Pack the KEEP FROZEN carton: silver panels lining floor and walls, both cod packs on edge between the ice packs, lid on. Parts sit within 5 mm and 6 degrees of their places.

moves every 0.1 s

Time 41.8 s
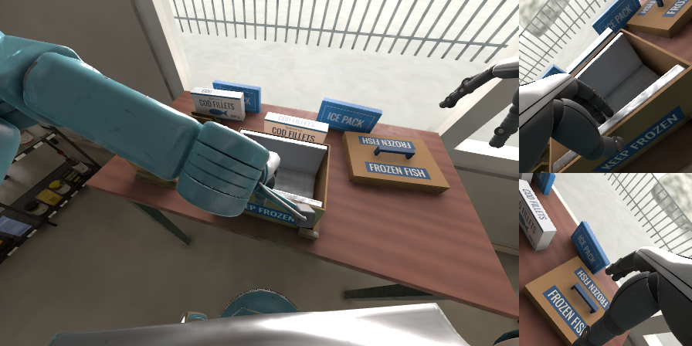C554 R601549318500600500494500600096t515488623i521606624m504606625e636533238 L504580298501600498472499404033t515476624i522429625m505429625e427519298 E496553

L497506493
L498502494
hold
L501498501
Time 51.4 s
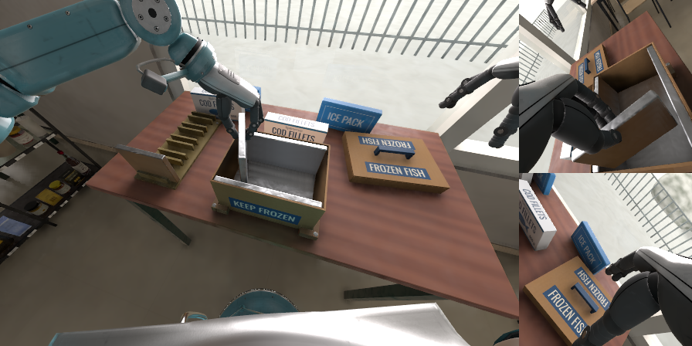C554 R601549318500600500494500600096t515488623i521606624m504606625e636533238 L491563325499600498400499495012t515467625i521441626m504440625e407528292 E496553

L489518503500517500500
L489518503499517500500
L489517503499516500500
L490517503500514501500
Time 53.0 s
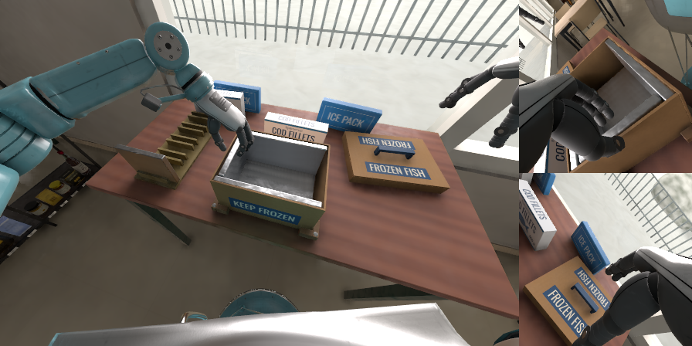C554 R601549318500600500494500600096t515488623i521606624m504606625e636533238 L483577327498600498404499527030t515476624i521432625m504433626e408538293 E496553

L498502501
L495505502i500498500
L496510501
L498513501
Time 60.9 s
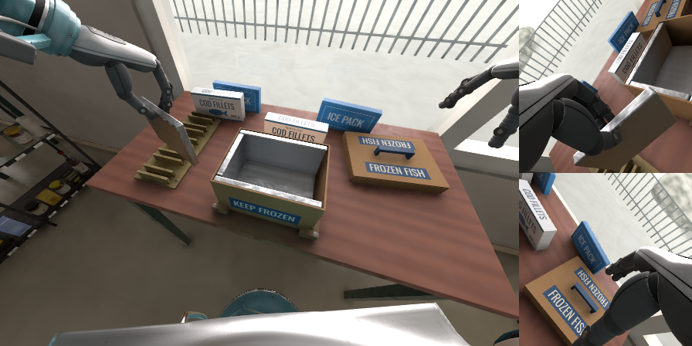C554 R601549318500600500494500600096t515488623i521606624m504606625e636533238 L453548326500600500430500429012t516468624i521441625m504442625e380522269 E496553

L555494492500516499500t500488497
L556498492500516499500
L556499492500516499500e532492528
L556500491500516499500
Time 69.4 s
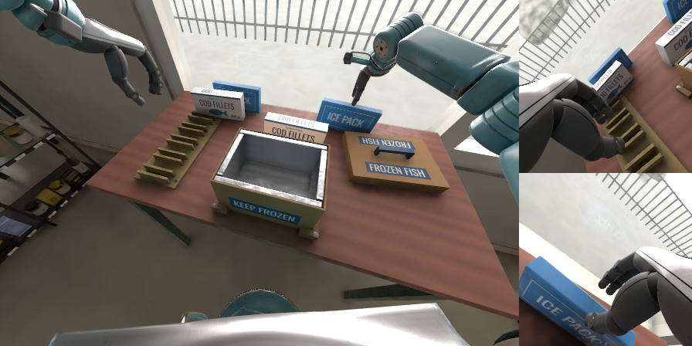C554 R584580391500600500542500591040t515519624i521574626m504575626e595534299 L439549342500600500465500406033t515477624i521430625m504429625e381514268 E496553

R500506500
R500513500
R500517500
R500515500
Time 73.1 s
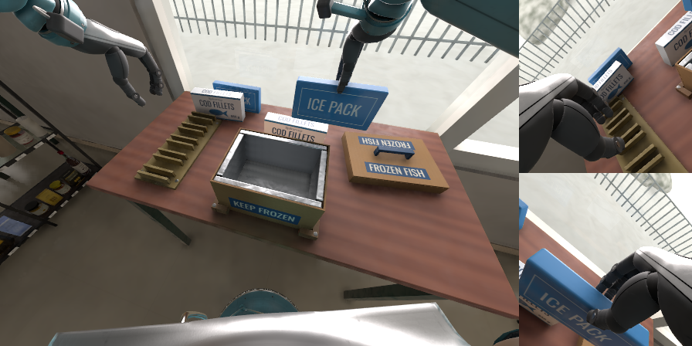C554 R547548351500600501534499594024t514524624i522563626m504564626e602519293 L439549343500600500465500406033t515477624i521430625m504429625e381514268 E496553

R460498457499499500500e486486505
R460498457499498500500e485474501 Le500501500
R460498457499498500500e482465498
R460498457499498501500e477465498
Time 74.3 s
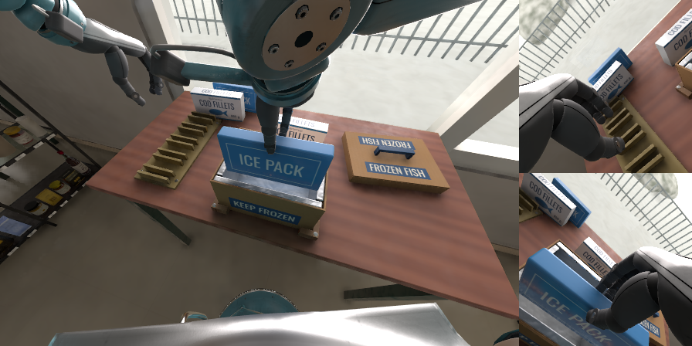C554 R507550306500600500529500596024t515524625i522563626m504564625e571492293 L439549343500600500465500406033t515477624i521430625m504429625e382514267 E496553

R497499497
hold
hold
R500500500
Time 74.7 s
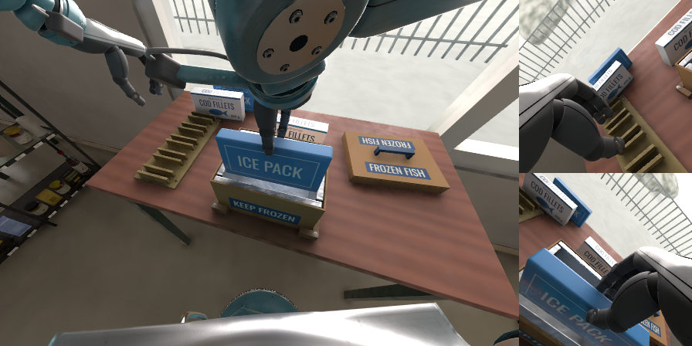C554 R506550306500600500529500596024t515524625i522563626m504564625e570492293 L439549342500600500465500406033t515477624i521430625m504429625e382514267 E496553

R500504499
R501513499
R501521499
R500531499
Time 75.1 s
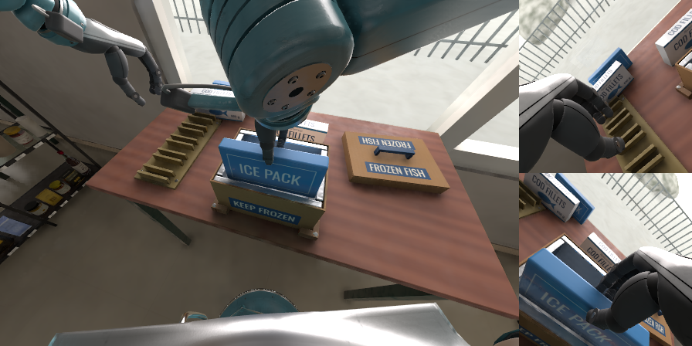C554 R507557306500600500529500596024t515524625i522563626m504564625e570495295 L439549343500600500465500406033t515477624i521430625m504429625e382514267 E496553

R499538499
R499538498
R499533498e491514508
R500524498e494509505
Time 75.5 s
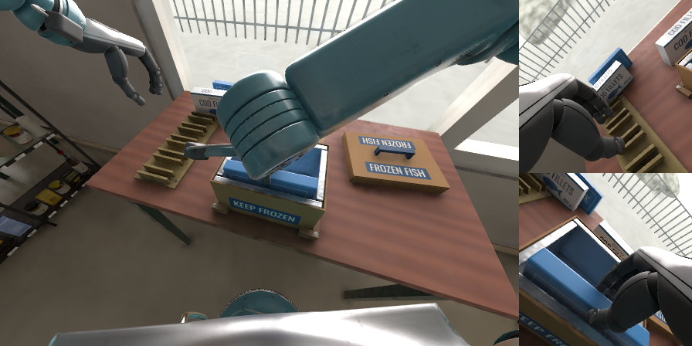C554 R506573305500600500529500596024t515524625i522563626m504564625e566502299 L439549342500600500465500406033t515477624i521430625m504429625e382514267 E496553

R500517498t502519495i499486495m501494498
R500508499t501506499i499495499m500498499
Rt500499500i500501500m500501500
Rt500499500i500501500
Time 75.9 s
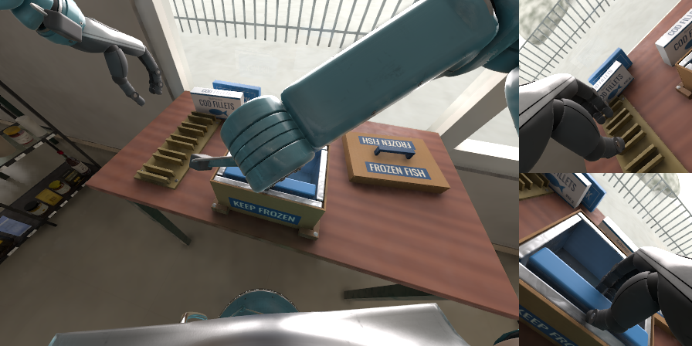C554 R506576305500600500529500596027t515523625i522565626m504565626e565504300 L439549342500600500465500406033t515477624i521430625m504429625e382514267 E496553

Rt500498500i500501500m500502500
Rt500497500i500505500m500505500
Rt500496500i500509500m500507500
Rt500499500
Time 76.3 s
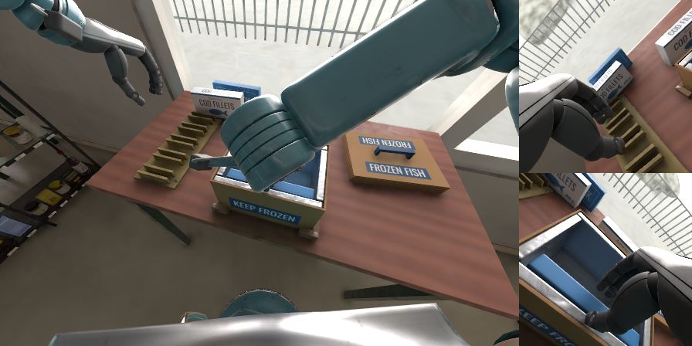C554 R506576305500600500529500596036t515520625i522571626m504571626e565504300 L439549342500600500465500406033t515477624i521430625m504429625e382514267 E496553

Ri500504500
Rt500501500
Rt500501500
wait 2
R500492500
R500483500
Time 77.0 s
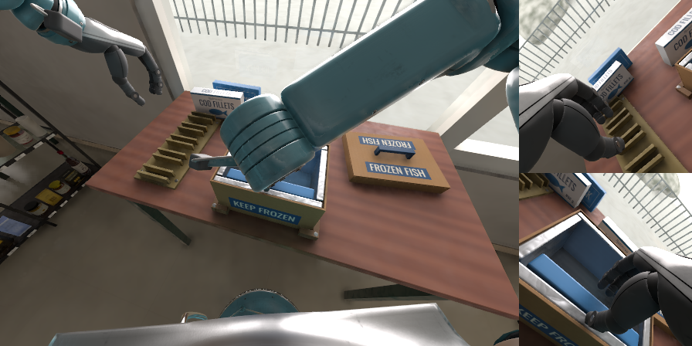C554 R506575305500600500529500596036t515521625i522573626m504572626e565504300 L439549342500600500465500406033t515477624i521430625m504429625e382514267 E496553

R500473500
R500467500
R500470500
R500477500
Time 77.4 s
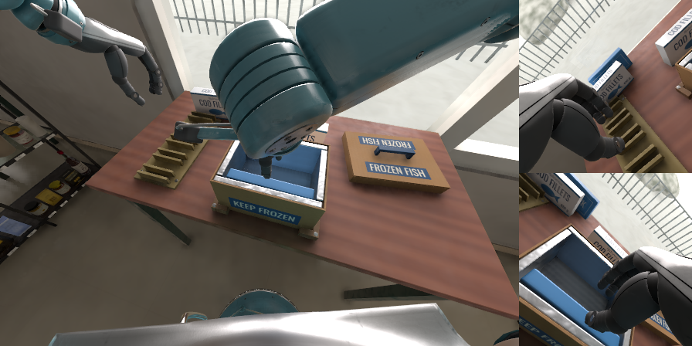C554 R506563305500600500529500596036t515521625i522573626m504572626e568498297 L439549342500600500465500406033t515477624i521430625m504429625e382514268 E496553

R499488500
hold
R500500500
hold
B500501499
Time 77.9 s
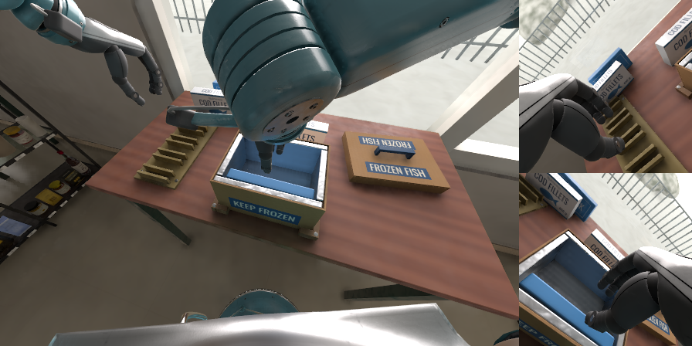C554 R506560305500600500529500596036t515521625i522573626m504572626e569497296 L439549342500600500465500406033t515477624i521430625m504429625e382514267 E496553

B502504492
B504510480
B507517466
B509523452
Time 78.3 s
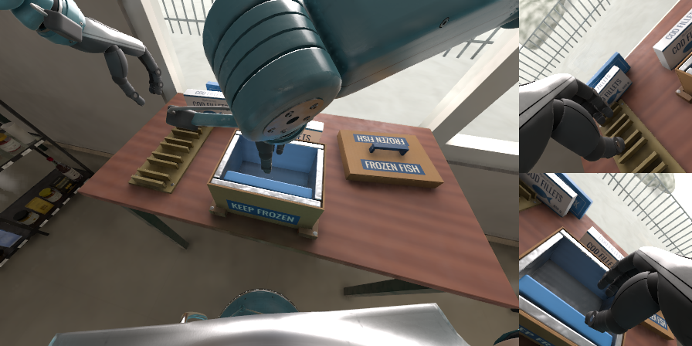C553 R506560305500600500529500596036t515521625i522573626m504572626e568497296 L439549342500600500465500406033t515477624i521430625m504429625e381514268 E496553

B512529441
R500500500 B514533434
B515535429
B515535427
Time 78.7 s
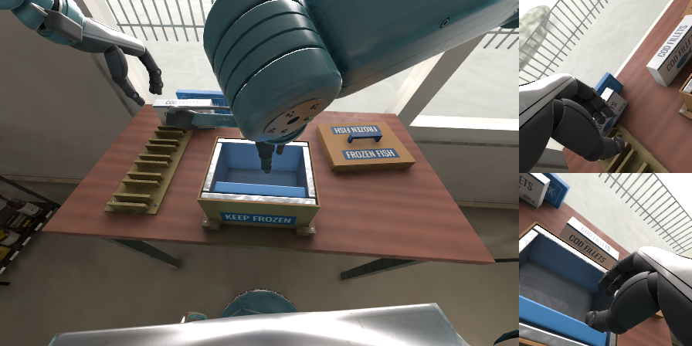C554 R506560305500600500529500596036t515521625i522573626m504572626e569497296 L439549342500600500465500406033t515477624i521430625m504429625e382514268 E496553

B515534428
B515533433
B513529440
B510524450
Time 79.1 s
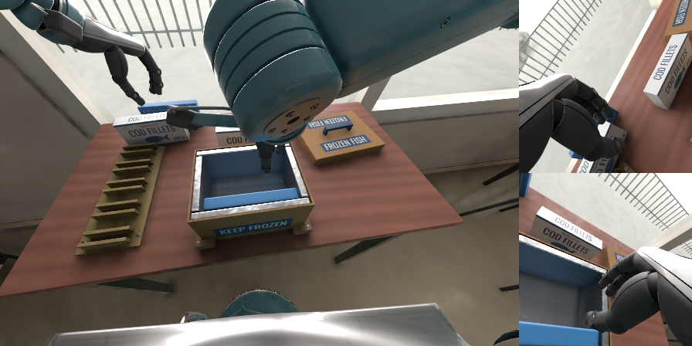C554 R506560305500600500529500596036t515521625i522573626m504572626e569497296 L439549342500600500465500406033t515477624i521430625m504429625e382514267 E496553

B507519462
B505512475
B502505489
hold
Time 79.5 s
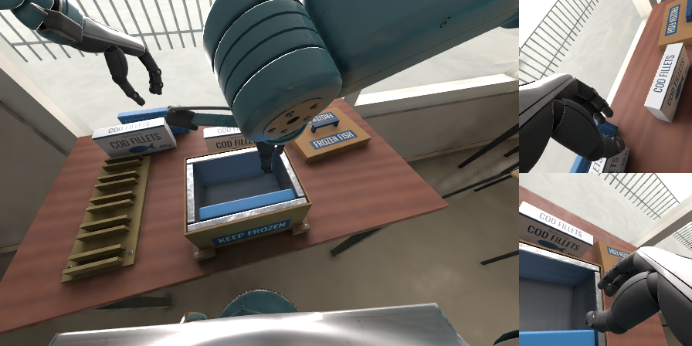C554 R506560305500600500529500596036t515521625i522573626m504572626e569497296 L439549342500600500465500406033t515477624i521430625m504429625e382514267 E496553

hold
hold
hold
hold
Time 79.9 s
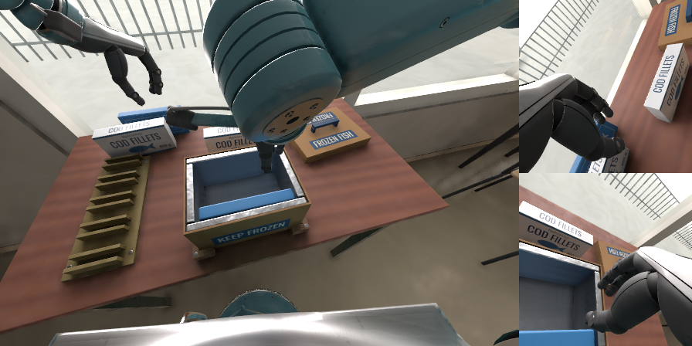C554 R506560305500600500529500596036t515521625i522573626m504572626e569497296 L439549342500600500465500406033t515477624i521430625m504429625e382514267 E496553

hold
R501490500500498500500 L493503508500496500500t500502500i500497500m500498500
R503479502500496500500 L485507518500492500500t500504500i500495500m500496500
R511470508500492500500 L477511528500488500500
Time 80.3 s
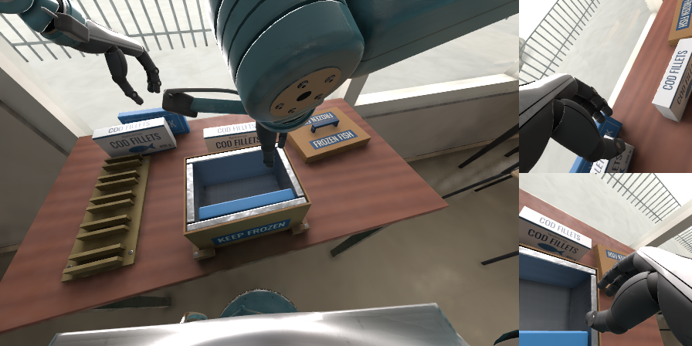C554 R507554305500600500525500597036t515521625i522573626m504572626e571495295 L435550347500600500472500404039t515480624i521426625m504426625e382515268 E496553

R521466514500489500500 L472513535500486500500
R532473521500487500500 L470515538500484500500
R539483525500487500500 L469515539500483501500
R542493527500487500500 L468515539501483501500e515501517
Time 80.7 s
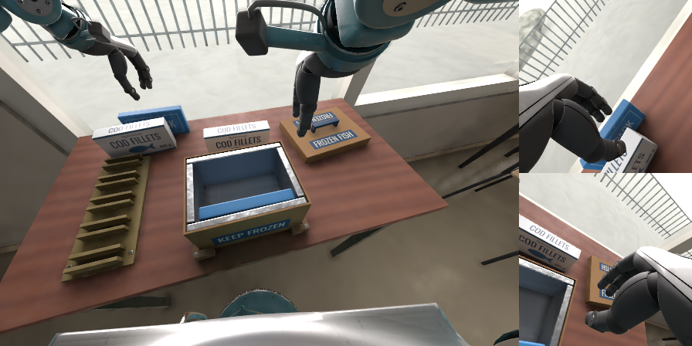C554 R521544314500600500507500600036t515521625i522573626m504572626e590498290 L422557363500600499495499400041t515481624i521425625m504425625e386517274 E496553

R543499528500486500500e551524482 L469516539501484501500
R544504528500486500500e548526479 L469517538501484500500
R544505528501487500500e542527478 L471522536501484500500
R543506528501487500500e537526477 L476531529501488501500
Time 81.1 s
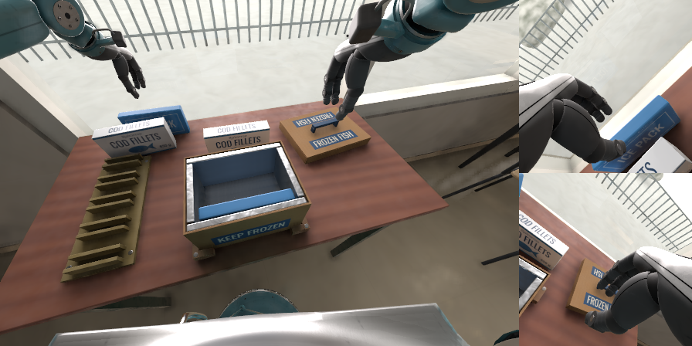C554 R539545326500600500487500599036t515521625i522573626m504572626e610508282 L410565379501600500518499402041t515481624i521425625m504425625e395519283 E496553

R542506528500487500500 L483539521501493501500
R542506527500487499500 L491536512
R541506526500487499500 L497528505500499500500
R535505522501489500500 L499515501
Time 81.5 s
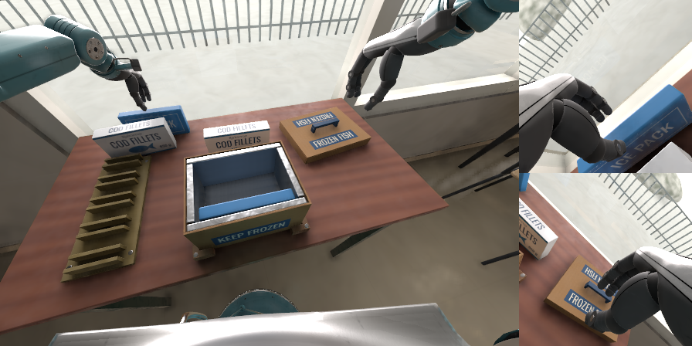C554 R557548337500600499469501595036t515521625i522573626m504572626e621518273 L406579383500600499522499402041t515481624i521425625m504425625e399527288 E496553

R526503517501492500500
R513501509
R504500503500498500500 L500500500
hold
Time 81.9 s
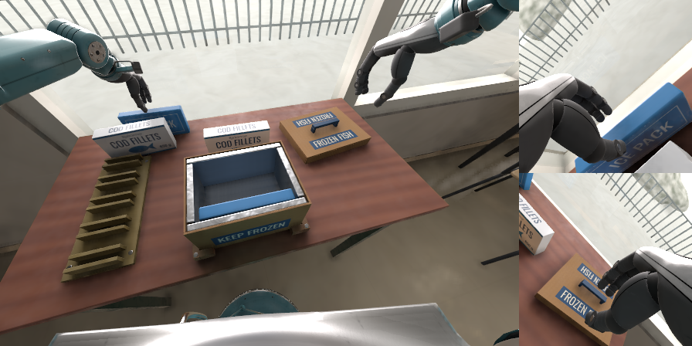C554 R562549341499600500464500593036t515521625i522573626m504572626e623521271 L406579383500600500522500402041t515481624i521425625m504425625e399528288 E496553

hold
hold
hold
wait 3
L500507500
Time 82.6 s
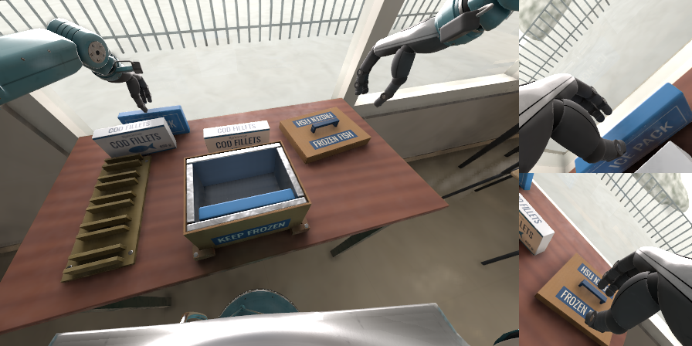C554 R562549341500600500464500593036t515521625i522573626m504572626e623521271 L406579383500600500522500402041t515481624i521425625m504425625e399528288 E496553

L500514500
L500517500
L500515500
L500509499
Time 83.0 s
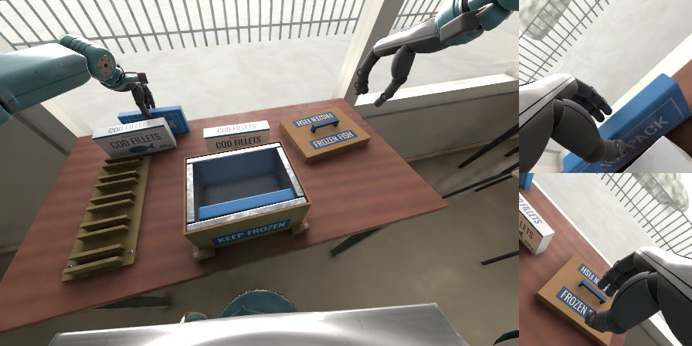C554 R562549341500600500464500593036t515521625i522573626m504572626e623521271 L406586383500600499522499402041t515481624i521425625m504425625e399531288 E496553

L500503500
hold
Lt500497500i500502500m500503500
Lt500495500i500504500m500505500
Lt500495500m500505500
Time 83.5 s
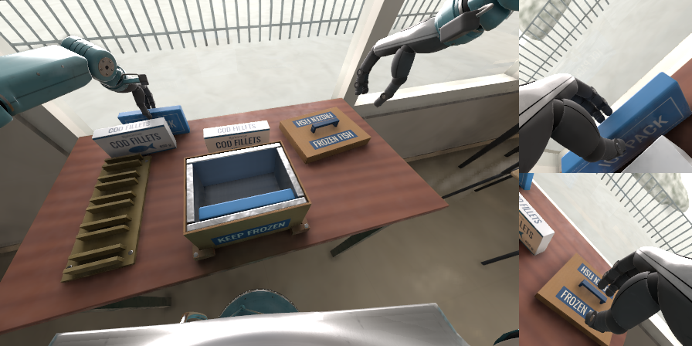C554 R562549341500600500464500593036t515521625i522573626m504572626e623521271 L406586383500600500522500402037t515479624i521427625m504428625e399531288 E496553

Lt500496500i500504500m500505500
Lt500496500i500504500m500505500
Lm500502500
Lt500496500i500504500m501500499
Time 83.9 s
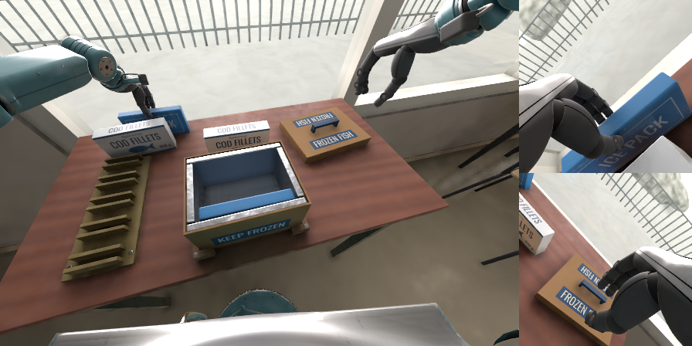C554 R562549341500600500464500593036t515521625i522573626m504572626e623521271 L406586383500600500522500402028t515474624i521431625m504431625e399531288 E496553

Lt501500500i500499500m501502499
Lt501492498i500505499m500505499
Lt502483495i500510497m500508498
Lt502478493i499514496m500510497
hold
Lt502479493i499514496m500510497
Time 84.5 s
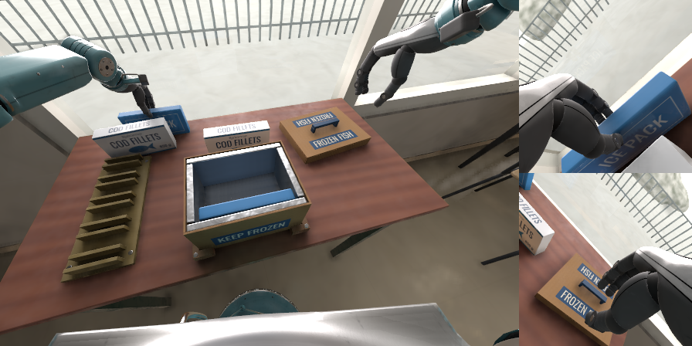C554 R562549341500600500464500593036t515521625i522573626m504572626e623521271 L406586383500600500522500402025t515472624i521433625m504432625e399531288 E496553

hold
hold
L500487499
L500472499
L503452499
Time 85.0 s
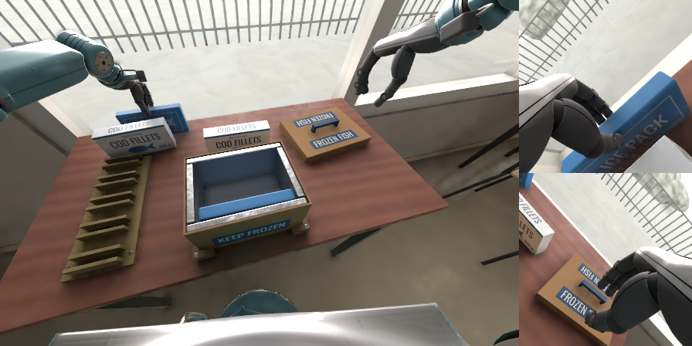C554 R562549341500600500464500593036t515521625i522573626m504572626e623521271 L406582382500600499522499402025t516472624i520433625m503433626e399529287 E496553

L508440495e501471496
L514438490e499470492
L520444485e498472491
L527454478500499500500e495475489
